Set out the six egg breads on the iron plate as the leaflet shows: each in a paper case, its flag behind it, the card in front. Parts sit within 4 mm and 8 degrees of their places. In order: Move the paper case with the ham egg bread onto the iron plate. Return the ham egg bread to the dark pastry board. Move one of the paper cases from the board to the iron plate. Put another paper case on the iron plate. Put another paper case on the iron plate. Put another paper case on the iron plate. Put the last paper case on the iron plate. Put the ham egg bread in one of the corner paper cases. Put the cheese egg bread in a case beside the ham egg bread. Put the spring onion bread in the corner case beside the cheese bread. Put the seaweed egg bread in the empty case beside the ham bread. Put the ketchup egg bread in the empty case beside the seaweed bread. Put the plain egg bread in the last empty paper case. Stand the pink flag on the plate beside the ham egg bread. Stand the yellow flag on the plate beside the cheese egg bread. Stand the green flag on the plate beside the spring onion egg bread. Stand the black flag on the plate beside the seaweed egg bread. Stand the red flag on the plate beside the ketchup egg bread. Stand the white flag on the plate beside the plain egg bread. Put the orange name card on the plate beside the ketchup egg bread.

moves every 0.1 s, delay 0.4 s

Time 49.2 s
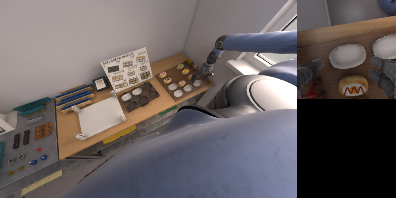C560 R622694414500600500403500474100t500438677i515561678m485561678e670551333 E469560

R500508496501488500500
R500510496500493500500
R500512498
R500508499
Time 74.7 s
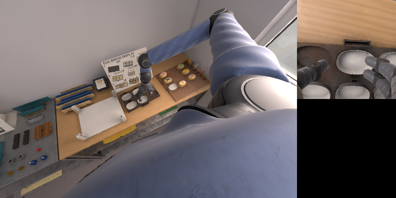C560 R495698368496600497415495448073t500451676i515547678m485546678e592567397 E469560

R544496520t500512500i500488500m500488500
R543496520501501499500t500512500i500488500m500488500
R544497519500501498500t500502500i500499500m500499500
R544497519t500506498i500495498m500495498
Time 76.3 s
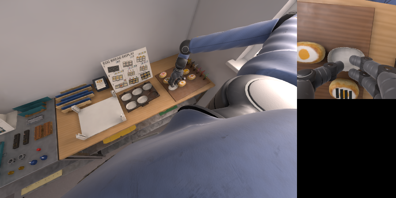C560 R560695400499600500415499448011t500483676i515516678m485516677e647555364 E469560

R500520499
R500517499
R500512498e497502503
R499508498e498499503
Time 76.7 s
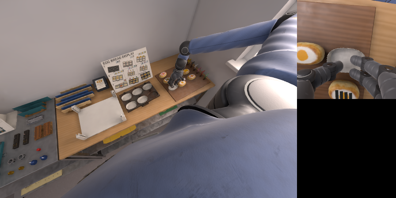C560 R560698400500600500415500448013t500482676i515517678m485517678e647556364 E469560

R496504498
R494501497
R491501497
R490501497t500499501
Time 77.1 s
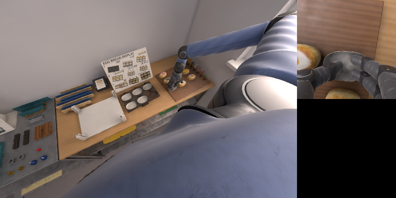C561 R560706400501600500415500447013t500482676i515517678m485517678e644558367 E469560

R490501498m500502501
R491501497i500502500
R494501497
R497500498t500495500i500507500m500507501
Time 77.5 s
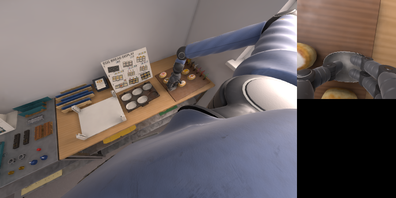C560 R557706400500600500415500447012t500481676i515517678m485516677e642558369 E469560

R499494498t500485500i500517501m500518501
R500487498t500477500i500522500m500521500
R500478498t500484500i500516500m500516500
R499475498t500494500i500506500m500507500
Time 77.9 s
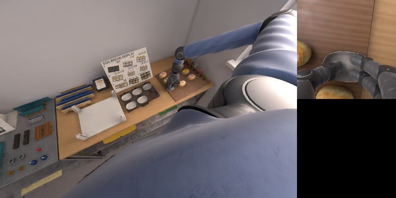C560 R555706399500600500415500447012t500481677i515517677m485516678e640559370 E469560

R499478498i500504501
R500485499t500492501i500507501m500508500
R500492499t500481501i500517501m500518500
R499497499t500469500i500529500m500529500
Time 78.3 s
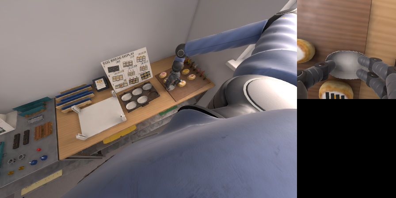C561 R555700399500600500415500447044t500466676i515533677m485533678e642557368 E469560

Rt500459499i500540499m500537500
Rt500453498i500541498m500542498
Rt500446497i500546497m500547497
Rt500440495i500551495m500551495
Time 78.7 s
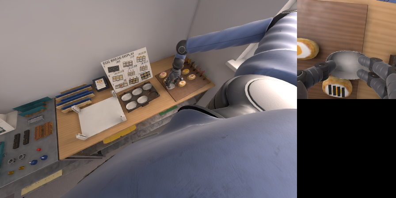C560 R555695399500600500415500447044t500467675i515534677m485534677e644556367 E469560

Rt500436495i500555494m500555494
Rt500434495i500559492m500559492
Rt500433495i500563490m500563490
Rt500432495i500567488m500567488
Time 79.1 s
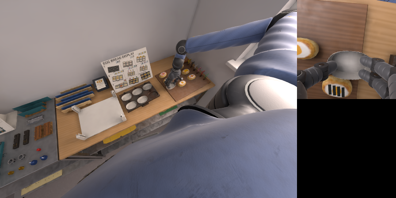C560 R555695399500600500415500447045t500470673i515538677m485537677e643556367 E469560

Rt500431495i500568487m500568487
hold
Rt500430496
Rt500430496
hold
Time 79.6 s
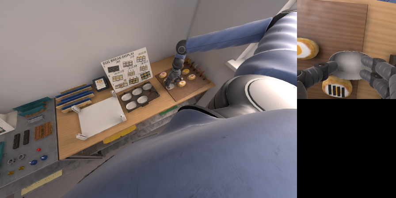C560 R555695399500600500415500447046t500471672i515540677m485540677e643556367 E469560

Rt500430497
hold
hold
Rt500445495i500543491m500543491
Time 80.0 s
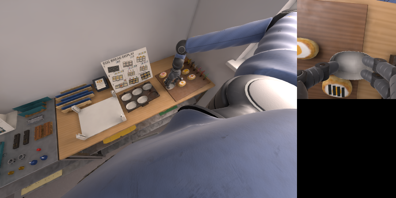C560 R555695399500600500415500447046t500473672i515542677m485542677e643556367 E469560

Rt500512502i500478506m500478506
Rt500528506i500463511m500463511
Rt500525504i500467508m500467508
Rt500513501i500482503m500482503
Rt500504501
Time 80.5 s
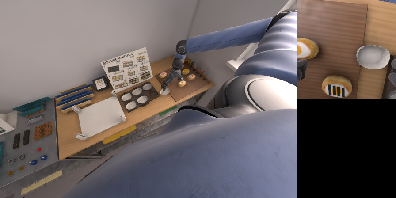C560 R555695399500600500415500447152t500407671i515601667m485601667e643556367 E469560

Rt500503500
Rt500503500
hold
Rt500500499
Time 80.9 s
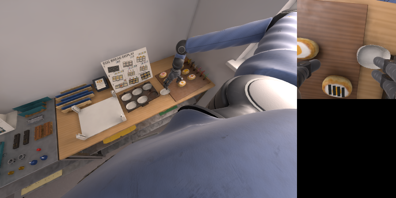C560 R555695399501600500415500447107t500435676i515564678m485564678e643556367 E469560

Rt500499500
hold
hold
R499499495502503498500
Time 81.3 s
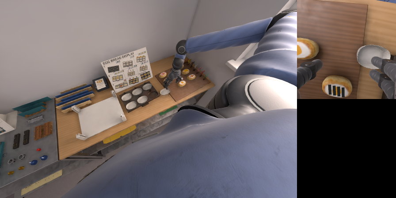C560 R555695399501600500415500447101t500438677i515562678m485562678e643556367 E469560

R497501490503506495500
R496503486504508493500
R495504485505510492500e482504516
R496506487504509493500e481503516
R497508491503506495500
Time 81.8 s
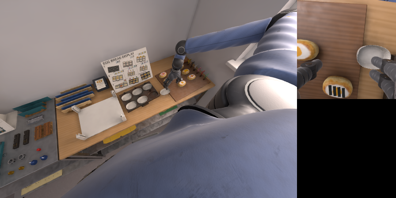C560 R554695398503600501413503450102t500437677i515562678m485562678e643556368 E469560

R499511494501503497500
R500513497
R501512497
R502509495
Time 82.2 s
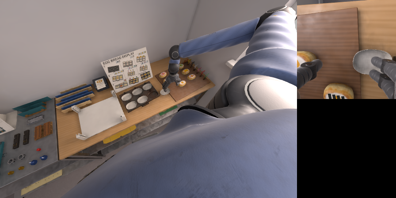C560 R554698393513599506408515462102t500437677i515562678m485562678e636558374 E469560

R504504490
R506500487
R507499486
R508499486
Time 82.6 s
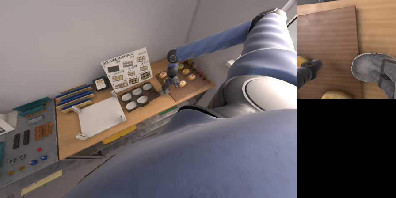C561 R554704392515599507408516464102t500437677i515562678m485562678e632560377 E469560

R508499486
R507499486
R506497487
R505494488
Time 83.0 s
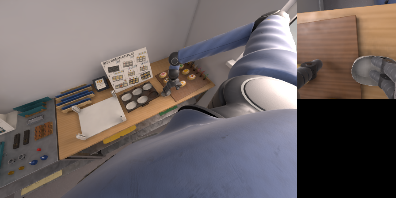C560 R557705387515599507408516464102t500437677i515562678m485561678e634561375 E469560

R503487493
R499481498e506490497
R494480498e502492500
R488483497e496497504
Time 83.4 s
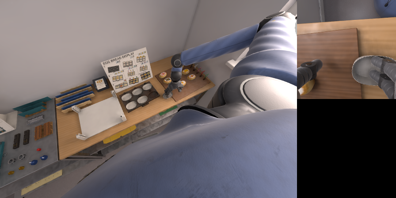C560 R560704382515599507408516464102t500437677i515562678m485561678e638561372 E469560

R480490492e486500512
R472494490
R472496490
R478497491
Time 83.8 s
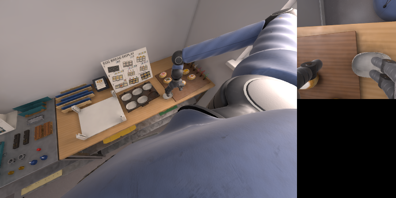C560 R559697381514599507408516464102t500437677i515562678m485561678e640558370 E469560

R488497494
hold
hold
hold
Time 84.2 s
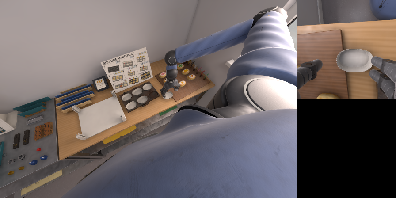C560 R548695377515599507408516464102t500437677i515562678m485561678e631559377 E469560

R497505499500498500500
R496513499500497500500
R496517498500497500500
R498517498499498500500
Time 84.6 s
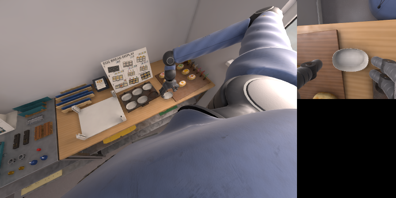C560 R546695376515599507408516464102t500437677i515562678m485561678e628559379 E469560

R500514499
R501509499e502502499
R501504498e503499499
hold
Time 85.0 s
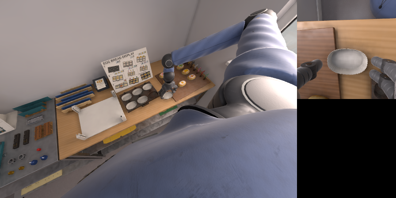C560 R545701376515599507410516460102t500437677i515562678m485561678e626562381 E469560

hold
Rt500504500i500496500m500495500
Rt500505500i500495500m500494500
Ri500495500
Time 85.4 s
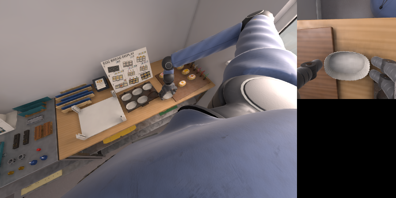C560 R546705376515599506410516460102t500437677i515562678m485561678e625563381 E469560

Ri500495500m500495500
Rt500498500i500499500m500499500
Rt500501500i500499500m500498500
hold
Rt500504500i500497500m500497500
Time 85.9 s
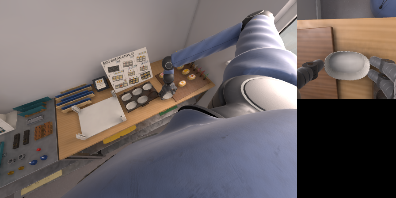C560 R546705376515599506410516460094t500441677i515557678m485557678e625563381 E469560

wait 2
R499490499m500497500
R497481499
R492479499500499501500
R485483500499498503500
R478489501498497504500
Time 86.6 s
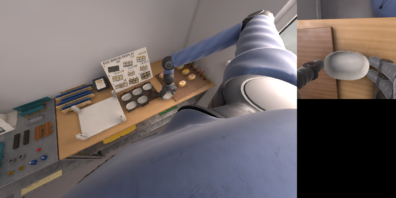C560 R546705376515599506410516460092t500441676i515556678m485556678e625563381 E469560

R470494502497497504500
R462496504497496505500e484499511
R456496504497495507500e482498511
R455495503497495507500e483501510
